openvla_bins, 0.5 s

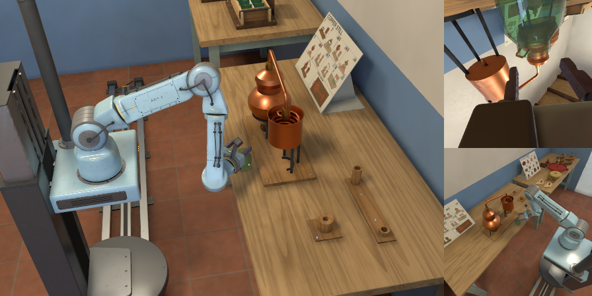R 90 5 1732, 59 -49 64, -81 -33 49, 63. Base. Camera 1176, -6 -78 -62

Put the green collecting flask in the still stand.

132 141 149 127 129 130 221 128 128 128
